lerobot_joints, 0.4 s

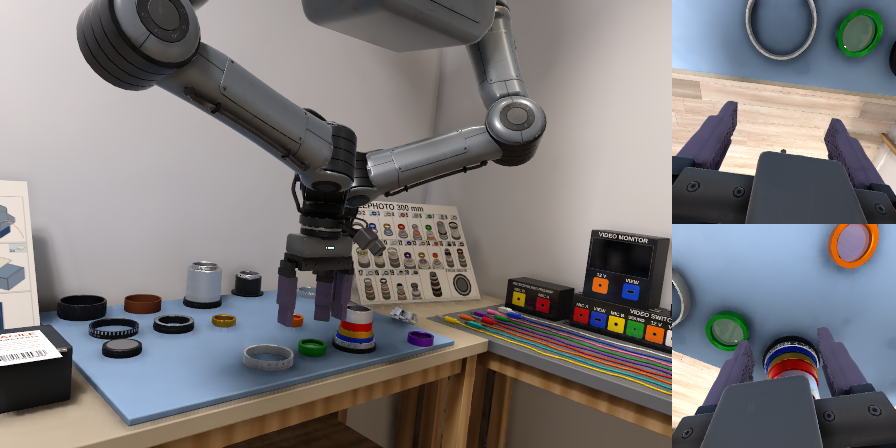R joints -34 -6 -43 94 58 -58 -57, 114 -15 76, 0 0 -100, 63 -77 0, 67. L joints -20 39 -84 115 47 -68 36, -8 124 115, -1 0 -100, -7 -100 0, 92. Torso joints 761. Base. Camera -604 655 334, 73 -68 -10, -68 -73 9
{"right_j1.pos": -34.1, "right_j2.pos": -6.4, "right_j3.pos": -42.8, "right_j4.pos": 94.3, "right_j5.pos": 57.7, "right_j6.pos": -57.7, "right_j7.pos": -57.2, "right_grip.pos": 71, "left_j1.pos": -19.9, "left_j2.pos": 39.0, "left_j3.pos": -84.2, "left_j4.pos": 114.7, "left_j5.pos": 47.0, "left_j6.pos": -67.9, "left_j7.pos": 36.4, "left_grip.pos": 98, "t1.pos": 760.9, "forward.pos": 0.0, "left.pos": 0.0, "turn_left.pos": 0.0}

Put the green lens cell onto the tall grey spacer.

{"right_j1.pos": -31.4, "right_j2.pos": -7.1, "right_j3.pos": -51.9, "right_j4.pos": 84.3, "right_j5.pos": 56.4, "right_j6.pos": -54.9, "right_j7.pos": -44.2, "right_grip.pos": 71, "left_j1.pos": -29.0, "left_j2.pos": 46.8, "left_j3.pos": -72.6, "left_j4.pos": 110.4, "left_j5.pos": 28.3, "left_j6.pos": -55.6, "left_j7.pos": 52.9, "left_grip.pos": 98, "t1.pos": 761.1, "forward.pos": 0.0, "left.pos": 0.1, "turn_left.pos": 0.0}
